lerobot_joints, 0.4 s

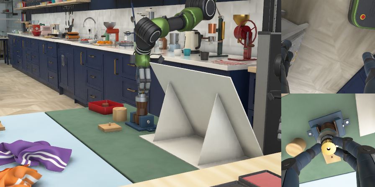R joints 4 29 53 -34 -102 -59, 589 -313 949, 1 0 -100, 59 81 1, 17, tips 0 -19 145, 12 15 146, -12 16 146. L joints 0 19 50 0 -109 0, 476 221 850, 0 0 -100, -100 0 0, 126, tips 0 75 145, 12 -74 147, -12 -74 147. Torso joints 830. Base. Camera 1747 592 1204, -77 -61 -18, -62 79 0
{"right_j1.pos": 3.8, "right_j2.pos": 28.8, "right_j3.pos": 52.6, "right_j4.pos": -33.6, "right_j5.pos": -102.3, "right_j6.pos": -58.9, "right_grip.pos": 14, "right_thumb_x.pos": 0.0, "right_thumb_y.pos": -18.5, "right_thumb_z.pos": 144.9, "right_index_x.pos": 11.5, "right_index_y.pos": 15.1, "right_index_z.pos": 146.3, "right_middle_x.pos": -11.5, "right_middle_y.pos": 16.3, "right_middle_z.pos": 146.0, "left_j1.pos": 0.0, "left_j2.pos": 19.2, "left_j3.pos": 50.0, "left_j4.pos": 0.0, "left_j5.pos": -109.2, "left_j6.pos": 0.0, "left_grip.pos": 100, "left_thumb_x.pos": 0.0, "left_thumb_y.pos": 75.2, "left_thumb_z.pos": 145.4, "left_index_x.pos": 11.5, "left_index_y.pos": -74.1, "left_index_z.pos": 146.5, "left_middle_x.pos": -11.5, "left_middle_y.pos": -74.1, "left_middle_z.pos": 146.5, "t1.pos": 830.1, "forward.pos": 0.0, "left.pos": 0.0, "turn_left.pos": 0.0}

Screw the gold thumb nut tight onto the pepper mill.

{"right_j1.pos": 10.0, "right_j2.pos": 40.1, "right_j3.pos": 33.0, "right_j4.pos": -2.0, "right_j5.pos": -112.7, "right_j6.pos": -3.1, "right_grip.pos": 2, "right_thumb_x.pos": 0.0, "right_thumb_y.pos": -2.6, "right_thumb_z.pos": 138.6, "right_index_x.pos": 11.5, "right_index_y.pos": 3.7, "right_index_z.pos": 142.0, "right_middle_x.pos": -11.5, "right_middle_y.pos": 5.7, "right_middle_z.pos": 142.5, "left_j1.pos": 0.0, "left_j2.pos": 19.3, "left_j3.pos": 49.8, "left_j4.pos": 0.0, "left_j5.pos": -109.1, "left_j6.pos": 0.0, "left_grip.pos": 100, "left_thumb_x.pos": 0.0, "left_thumb_y.pos": 75.2, "left_thumb_z.pos": 145.4, "left_index_x.pos": 11.5, "left_index_y.pos": -74.1, "left_index_z.pos": 146.5, "left_middle_x.pos": -11.5, "left_middle_y.pos": -74.1, "left_middle_z.pos": 146.5, "t1.pos": 830.0, "forward.pos": 0.1, "left.pos": -0.1, "turn_left.pos": 0.0}
